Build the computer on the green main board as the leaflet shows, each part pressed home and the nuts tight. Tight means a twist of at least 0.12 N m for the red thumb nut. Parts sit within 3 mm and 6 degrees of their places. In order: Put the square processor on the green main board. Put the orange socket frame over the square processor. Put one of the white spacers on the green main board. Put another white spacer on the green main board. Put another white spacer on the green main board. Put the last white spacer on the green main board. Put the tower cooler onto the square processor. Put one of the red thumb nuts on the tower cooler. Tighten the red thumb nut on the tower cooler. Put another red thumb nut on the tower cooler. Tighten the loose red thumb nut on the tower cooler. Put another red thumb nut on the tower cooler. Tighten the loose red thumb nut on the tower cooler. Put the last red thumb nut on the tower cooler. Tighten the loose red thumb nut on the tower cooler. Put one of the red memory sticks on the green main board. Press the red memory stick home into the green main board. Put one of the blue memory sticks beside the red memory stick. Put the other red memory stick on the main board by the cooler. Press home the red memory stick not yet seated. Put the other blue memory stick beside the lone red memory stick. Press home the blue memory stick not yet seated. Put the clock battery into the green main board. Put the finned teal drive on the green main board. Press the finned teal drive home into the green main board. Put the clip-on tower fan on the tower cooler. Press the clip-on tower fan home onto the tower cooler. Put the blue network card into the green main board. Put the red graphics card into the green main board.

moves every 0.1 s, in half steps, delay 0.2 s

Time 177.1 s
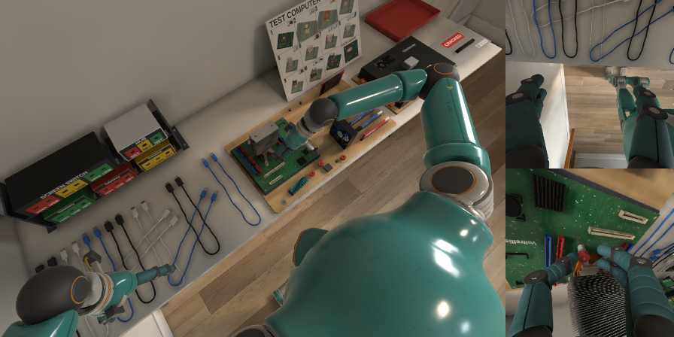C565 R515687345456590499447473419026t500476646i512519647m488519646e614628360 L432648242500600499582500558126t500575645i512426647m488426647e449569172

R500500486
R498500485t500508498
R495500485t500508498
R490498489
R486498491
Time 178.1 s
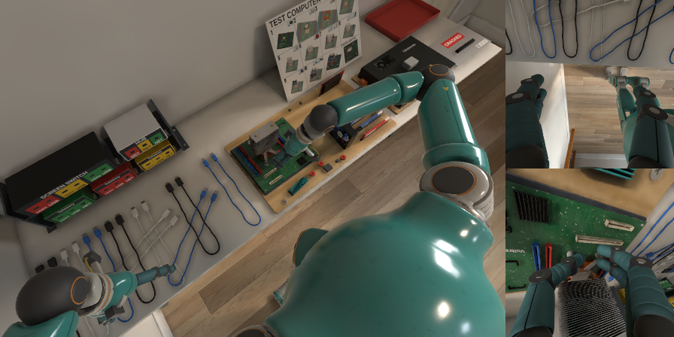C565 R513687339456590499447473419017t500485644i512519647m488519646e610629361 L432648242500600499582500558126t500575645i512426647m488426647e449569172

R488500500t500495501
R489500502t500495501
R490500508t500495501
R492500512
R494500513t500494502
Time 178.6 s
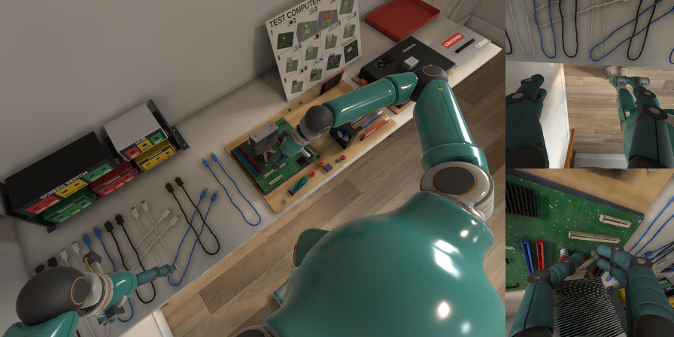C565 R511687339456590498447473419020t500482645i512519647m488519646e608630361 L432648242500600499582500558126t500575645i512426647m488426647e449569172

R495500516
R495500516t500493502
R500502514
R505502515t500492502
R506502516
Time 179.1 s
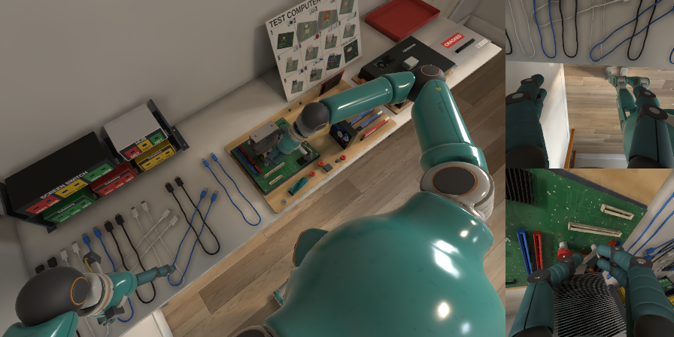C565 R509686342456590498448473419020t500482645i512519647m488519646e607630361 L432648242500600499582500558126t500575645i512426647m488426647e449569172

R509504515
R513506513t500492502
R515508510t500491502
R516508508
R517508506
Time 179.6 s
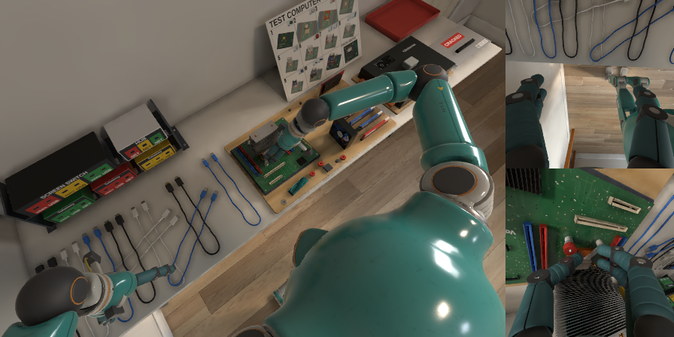C565 R509686345455590499448473419021t500481645i512519647m488519646e609629361 L432648242500600499582500558126t500575645i512426647m488426647e449569172

R519510503t500493502
R517506496t500498501
R512502496t500501500
R509502496t500505499
R510502495t500507498
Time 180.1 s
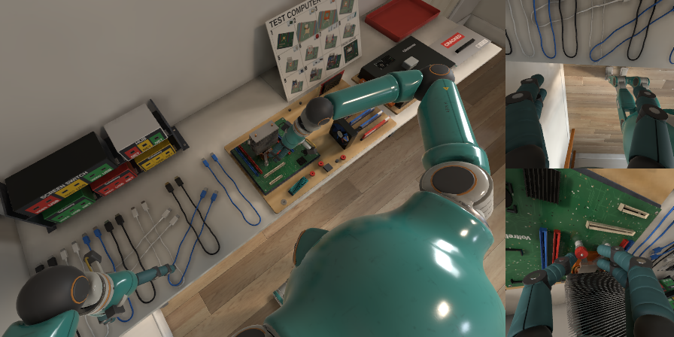C565 R513687346456590499447473419029t500472647i512519647m488519646e612629360 L432648242500600499582500558126t500575645i512426647m488426647e449569172

R510500492t500508498
R508500488t500508498
R504500486t500508498
R501500487
R499498487t500508498
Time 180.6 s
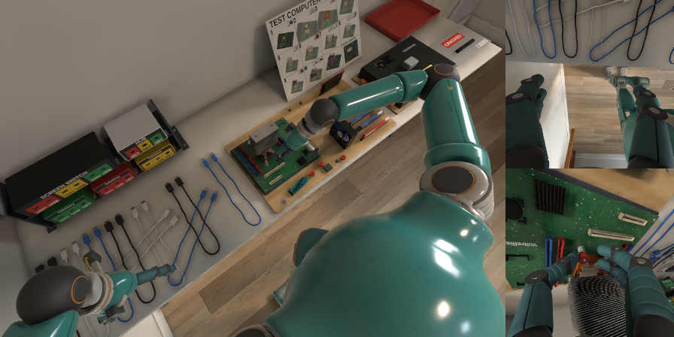C565 R516687344456590499447473419025t500477646i512519647m488519646e614628360 L432648242500600499582500558126t500575645i512426647m488426647e449569172

R498498485
R495498485t500508498
R491500487t500507498
R486500491
R485498493t500502499
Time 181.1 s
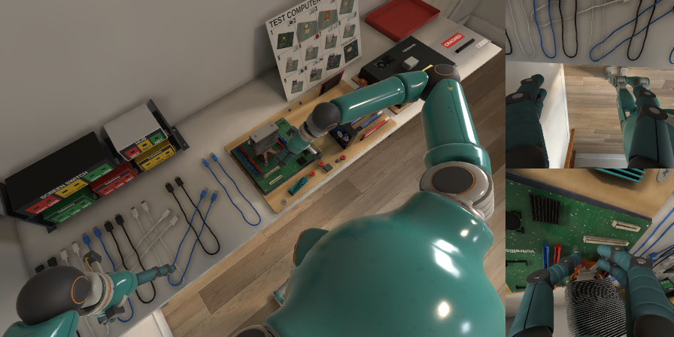C565 R516687341456590499447473420020t500482645i512519647m488519646e613629360 L432648242500600499582500558126t500575645i512426647m488426647e449569172

R490500494t500499500
R490500496t500496501
R489500498t500495501
R488500500t500495501
R487500501t500496501
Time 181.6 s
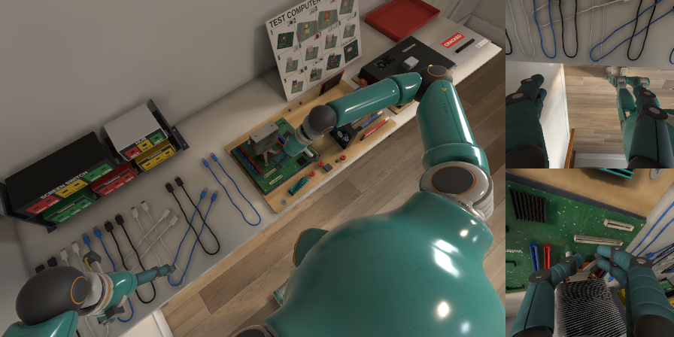C565 R513687339456590498447473419018t500484644i512519647m488519646e610630361 L432648242500600499582500558126t500575645i512426647m488426647e449569172

R486500503t500496502
R489500507t500496502
R492500512t500496502
R496500514t500495501
R496498514
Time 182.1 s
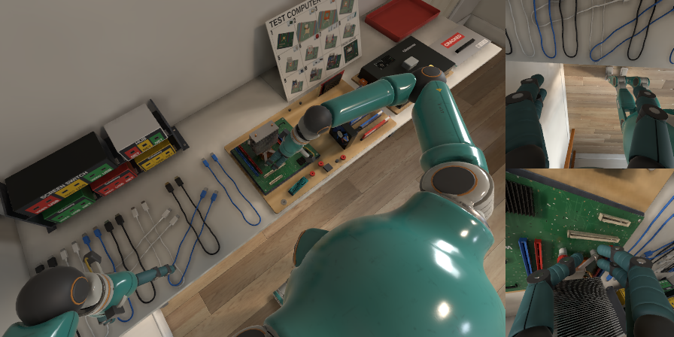C565 R510687339456590498447473419020t500482645i512519647m488519646e607631361 L432648242500600499582500558126t500575645i512426647m488426647e449569172

R496498517t500493502
R499500516t500493502
R504502517t500493502
R506504516t500493502
R509504515t500492502
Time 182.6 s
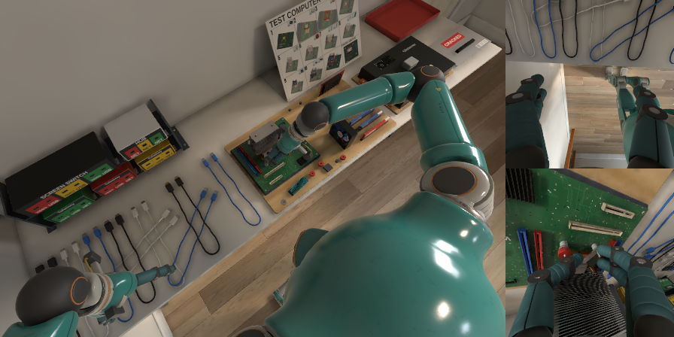C565 R509686342456590498448473419020t500482645i512519647m488519646e607630361 L432648242500600499582500558126t500575645i512426647m488426647e449569172

R512504515
R514506511t500491502
R516508508
R517510506t500491502
R518512505t500491502
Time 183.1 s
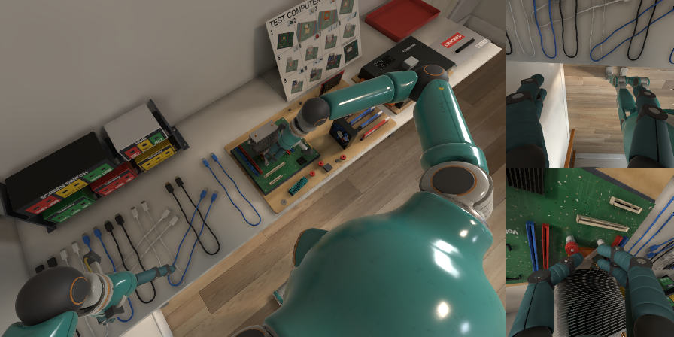C565 R510686345455589499448473419021t500481645i512519647m488519646e609629361 L432648242500600499582500558126t500575645i512426647m488426647e449569172

R520510498
R515502495t500499500
R510500495t500503499
R508502495t500506499
Rt500508498
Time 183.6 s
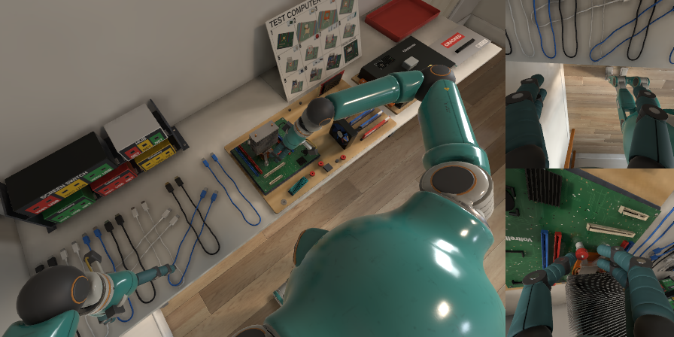C565 R514687345456590499447473419029t500472647i512519647m488519646e613629360 L432648242500600499582500558126t500575645i512426647m488426647e449569172

R501500498t500508498
Rt500508498
Rt500508498
Rt500509498
hold
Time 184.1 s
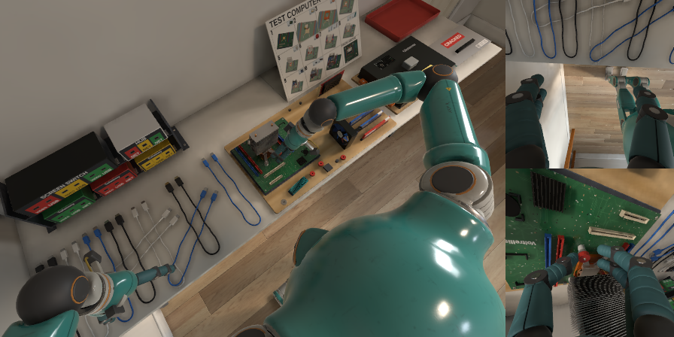C565 R515688345456590499447473419026t500476646i512519647m488519646e613629360 L432648242500600499582500558126t500575645i512426647m488426647e449569172

R502498494t500509497e502492501
R502498489t500509497
R502498485t500509497
R501496484
R499498483t500510497
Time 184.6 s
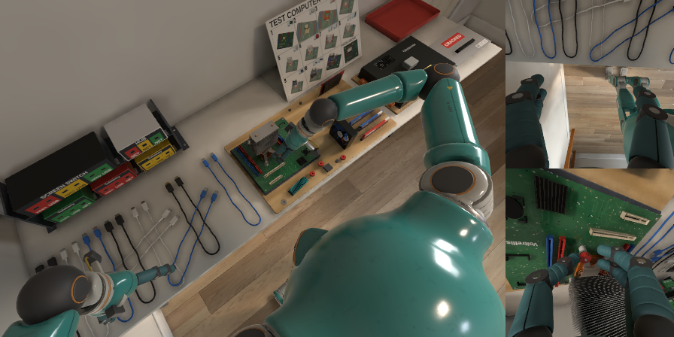C565 R515688345456590499447473419024t500478646i512519647m488519646e614628360 L432648242500600499582500558126t500575645i512426647m488426647e449569172

R498498485
R494498484
R489498488
R488498490
R488498492t500502499
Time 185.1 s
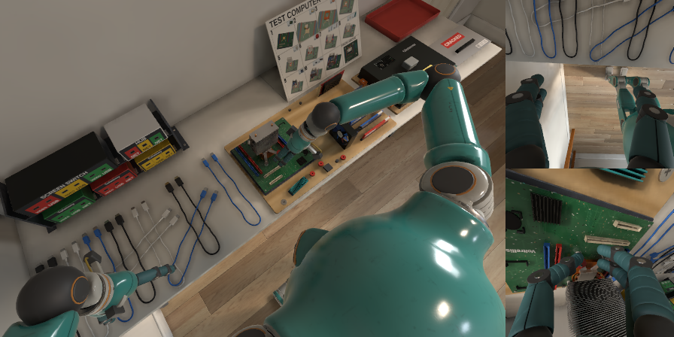C565 R516688341457590499447473420018t500484644i512519647m488519646e613628360 L432648242500600499582500558126t500575645i512426647m488426647e449569172

R489498495t500499500
R489500495t500494502
R488500497t500494502
R488500497t500495502
R488500500t500495501
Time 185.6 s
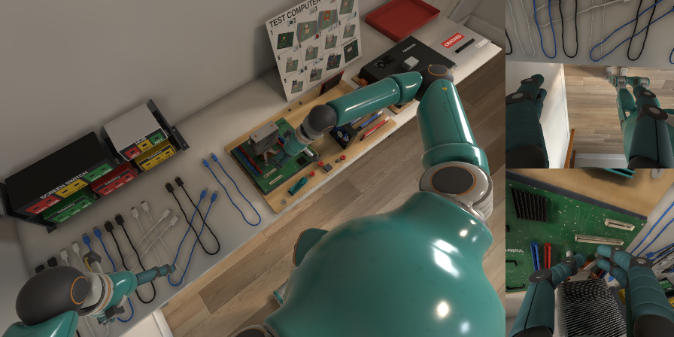C565 R513687339456590498447473419017t500484644i512519647m488519646e610630361 L432648242500600499582500558126t500575645i512426647m488426647e449569172

R491500504t500495501
R492500509t500495501
R492498512t500495502
R491498514
R493498515t500494502
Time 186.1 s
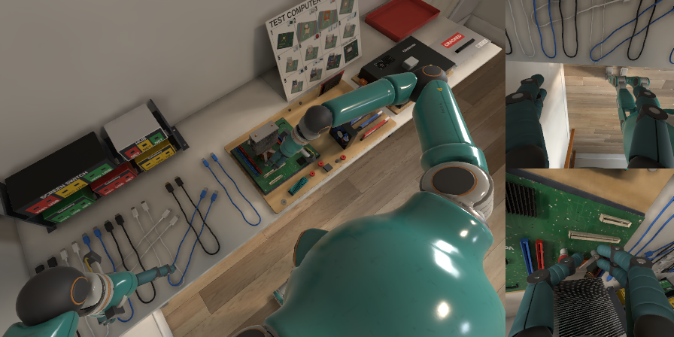C565 R510687339456590498447473419019t500482644i512519647m488519646e608630361 L432648241500600499582500558126t500575645i512426647m488426647e449569172

R498500515t500493502
R502502515
R504502517t500493502
R506502516t500492502
R509504515
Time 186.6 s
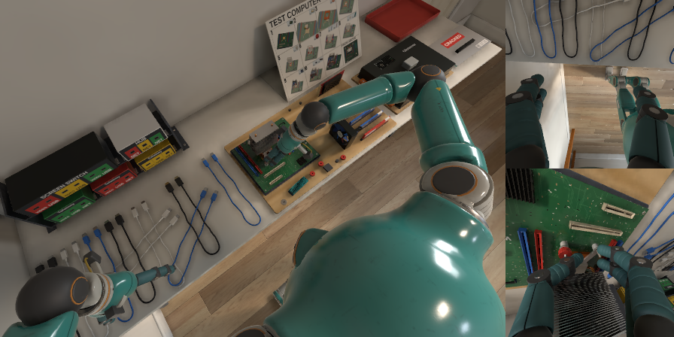C565 R509686342456590498448473419020t500482645i512519647m488519646e607630361 L432648242500600499582500558126t500575645i512426647m488426647e449569172

R511506512t500492502
R515508510t500491502
R516508508
R518508505t500491502
R519510500
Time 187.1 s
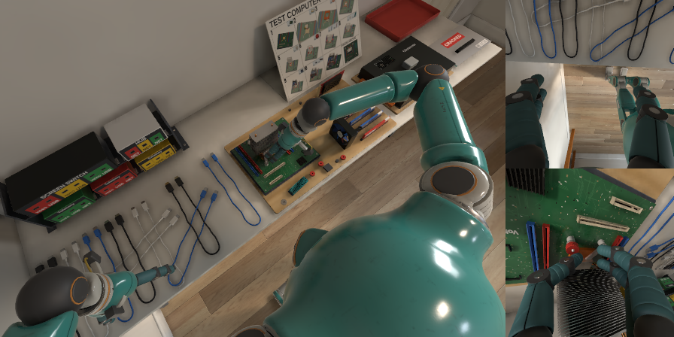C565 R510686345455589499448473419021t500480645i512519647m488519646e610629361 L432648242500600499582500558126t500575645i512426647m488426647e449569172

R517508496t500497501
R512504496t500501500
R509502494t500504499
R508500491t500506499
R508500491t500507498
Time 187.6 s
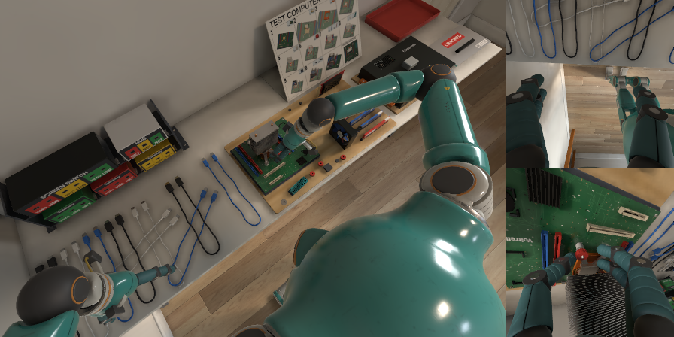C565 R514687345456590499447473419029t500472647i512519647m488519646e613629360 L432648242500600499582500558126t500575645i512426647m488426647e449569172

R508500488t500508498
R504500486t500509498
R501500484t500509498
R498498485t500509497
R494498484t500509497
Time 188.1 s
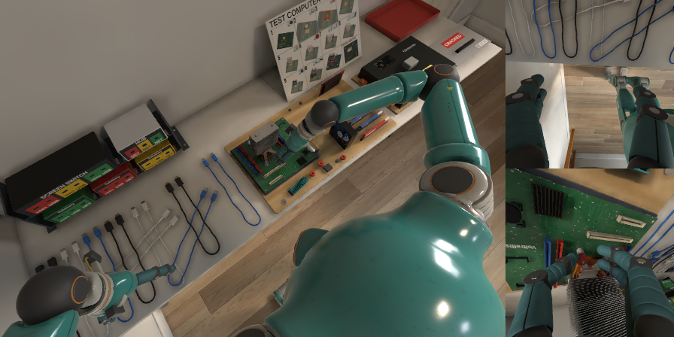C565 R516688343456590499447473419026t500476647i512519647m488519646e614629360 L432648242500600499582500558126t500575645i512426647m488426647e449569172

R489498488t500509497
R486498491
R485498493
R484498495t500504499
R485500498t500501500
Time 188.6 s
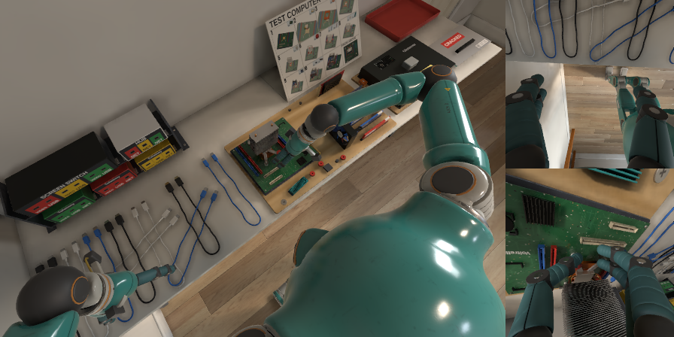C565 R515688340457590498447473420018t500483644i512519647m488519646e612630360 L432648242500600499582500558126t500575645i512426647m488426647e449569172

R489500498t500496502
R489500498t500494502
R489500498
R491500504t500495501
R492498509t500496501
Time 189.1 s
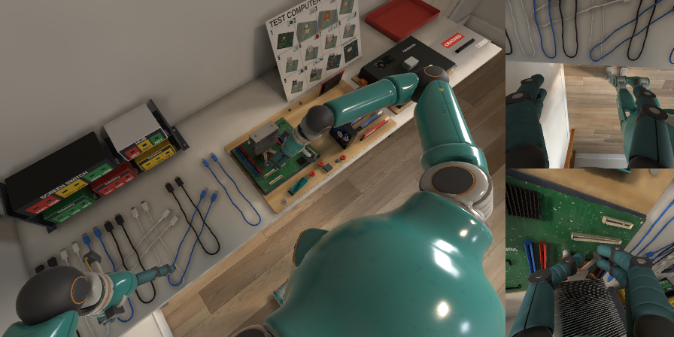C565 R511687339456590498447473419019t500483645i512519647m488519646e608631361 L432648242500600499582500558126t500575645i512426647m488426647e449569172

R494496513t500495501
R495496516t500495502
R496498514t500494502
R499500513
R503502514t500494502
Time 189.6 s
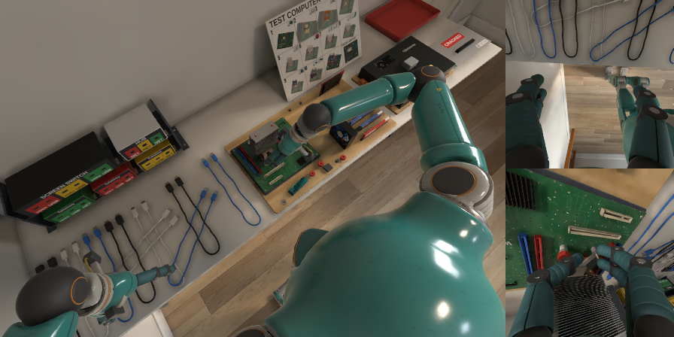C565 R509686341456590498447473419020t500482645i512519647m488519646e607630361 L432648242500600499582500558126t500575645i512426647m488426647e449569172

R506502516
R506504516t500493502
R509506515t500492502
R512506515t500491502
R516508512t500490502
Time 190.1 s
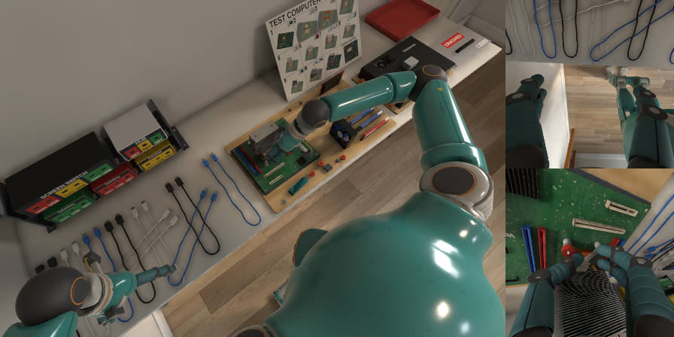C565 R509686343456590498448473419019t500483645i512519647m488519646e608630361 L432648241500600499582500558126t500575645i512426647m488426647e449569172

R517510511t500488503
R519510507t500487503
R502500501500500500500t500486503
Rt500485504
Rt500486503
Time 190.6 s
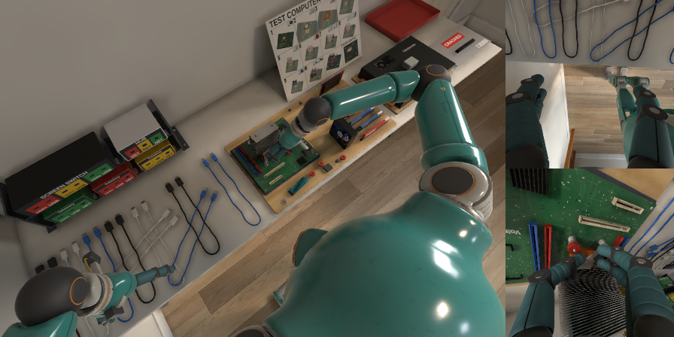C565 R510686345455589499448473419017t500485644i512519647m488519646e610629361 L431648241501600499582500558126t500575645i512426647m488426647e449569172

Rt500489503
Rt500496501
Rt500501500
Rt500508498
R500498500t500510498
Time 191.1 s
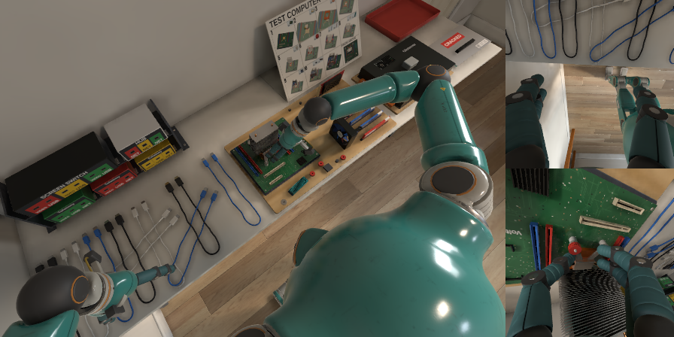C565 R510686345455589498448472419032t500469648i512519647m488519646e610630361 L432648242500600499582500558126t500575645i512426647m488426647e449569172

R500494500t500510498
R499484497t500509498
R499474497t500508498
R508482503510476492500t500503499
R519502507523444482500t500499500
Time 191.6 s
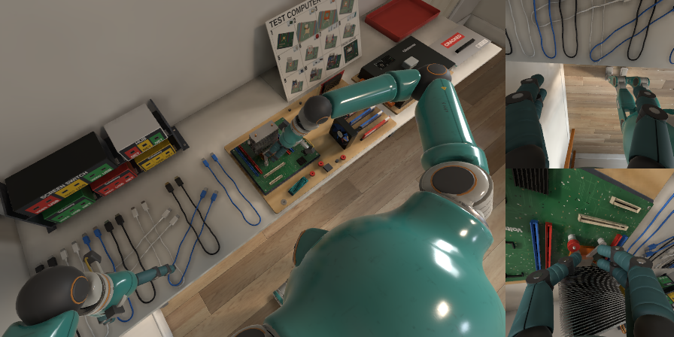C565 R510683345455589498448472419021t500480645i512519647m488519646e610629361 L432648242500600499582500558126t500575645i512426647m488426647e449569172

R525512509531424477500t500497501
R525514509534420476500
R517514506525442483500
R506518502
R500520500501494498500
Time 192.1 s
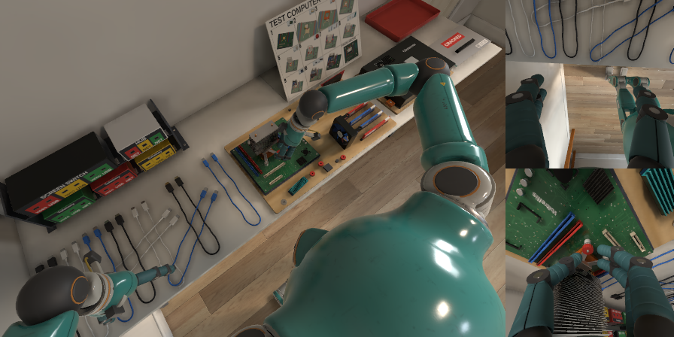C565 R516685347472596500501500400022t500480646i512519647m488519646e606624362 L432648242500600499582500558126t500575645i512426647m488426647e449569172

R500520500
R500514500
hold
hold
hold
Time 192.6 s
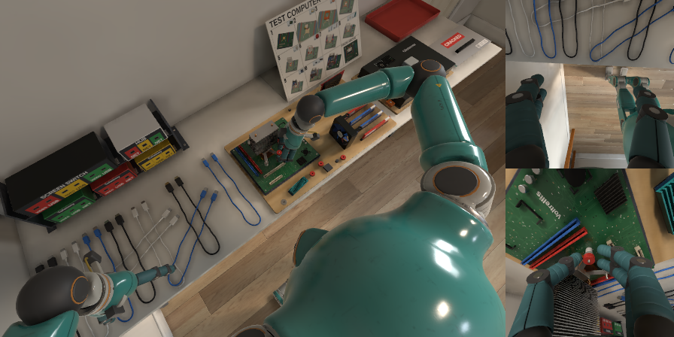C565 R516689347472596500503501400022t500480646i512519647m488519646e605627362 L432648242500600499582500558126t500575645i512426647m488426647e449569172

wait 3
Rt500506500i500495500m500496500
R502502501501502498500
Rt500506500i500495500m500496500
Rt500500499i500495500m500496500
Ri500495500m500496500
Ri500495500m500495500
Ri500494500m500501500
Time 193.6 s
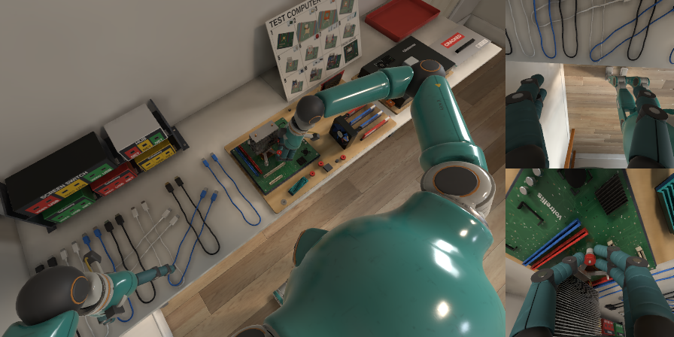C565 R516689347473596500502501400013t500484646i512513647m488514647e605627362 L432648242500600499582500558126t500575645i512426647m488426647e449569172

R500500500500502500500i500494500
Rt500502499i500498499m500497499
Rt500515494i500490495m500486495
R500500500500506500500t500527486i500481489m500476489
R501500498500520500500t500533480i500477486m500472485
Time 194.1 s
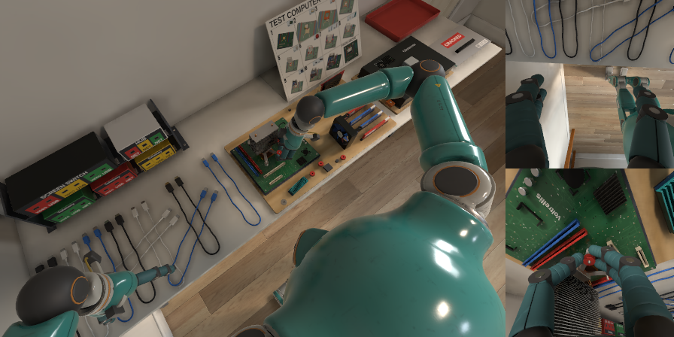C565 R516689347473596500502501400009t500483645i512506646m488513647e605627362 L432648242500600499582500558126t500575645i512426647m488426647e449569172

R500498496500532500500t500530482i500484490
R499498494502538501500i500489493m500470484
R499498494502538501500
R499498494500538500500m500469484e485498502
R497498493500538500500
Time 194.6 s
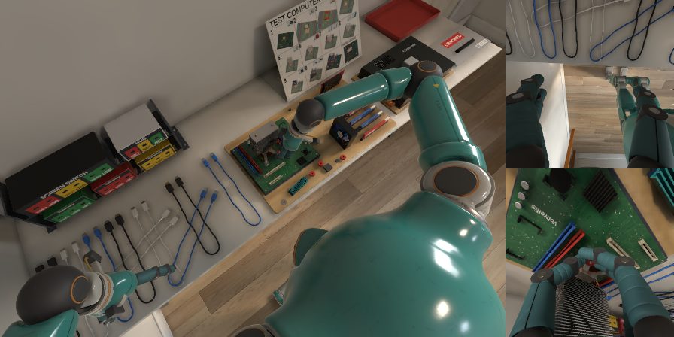C565 R516689347474596508478502402000t500488643i512493639m488513647e603628362 L432648242500600499582500558126t500575645i512426647m488426647e449569172

R497498493500540500500
R497498493499536502500
R498498496499526502500
R498498496500518500500
R498498496500514500500
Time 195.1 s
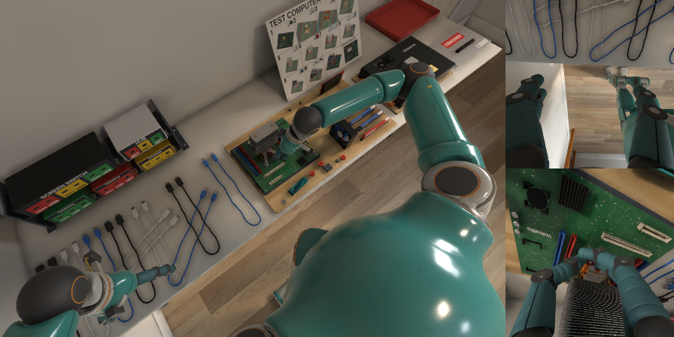C565 R516689347478596515447501415000t500488643i512493639m488513647e599629363 L432648242500600499582500558126t500575645i512426647m488426647e449569172

R498498496500512500500m500468483
R498498496500512500500
R497498498500512500500
hold
hold
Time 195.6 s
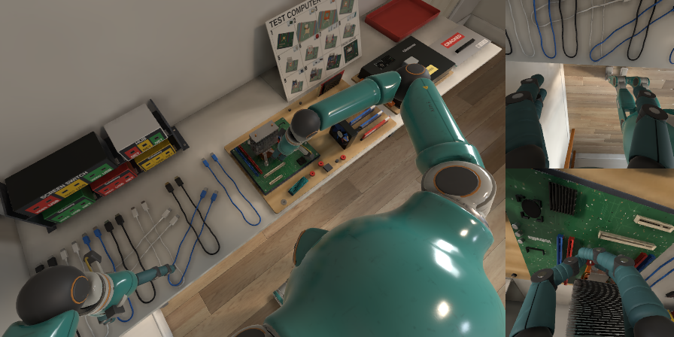C565 R516689346480596518437502422000t500488643i512493639m488513647e597630363 L432648242500600499582500558126t500575645i512426647m488426647e449569172

R497498498502502501500t500526485i500491494m500471484
Rt500512495i500496498m500486495
R498498496500502500500t500499500i500501500m500500501
Rt500498500i500502500m500502500
R498498499t500498500i500503500m500503500
